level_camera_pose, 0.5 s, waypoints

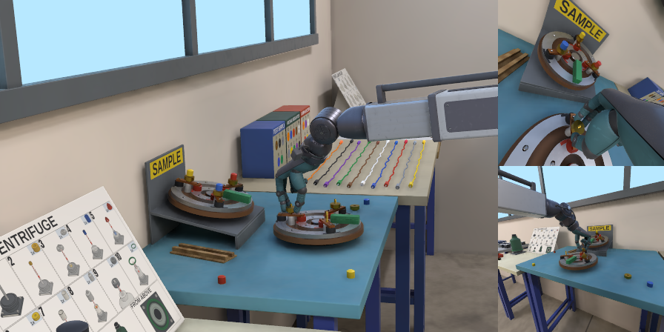R 81 445 1605, 0 100 -2, -65 1 76, 16, tips 14 32 122, 24 64 123, 6 63 122, -8 28 65, -17 31 57. Base. Camera 1369, -1 21 98, 100 4 0
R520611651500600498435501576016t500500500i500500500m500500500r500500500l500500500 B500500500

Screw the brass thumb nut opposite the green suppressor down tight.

R520611651500600500530500595002t503517494i498490497m500494497r500501498l501500501 B499500500
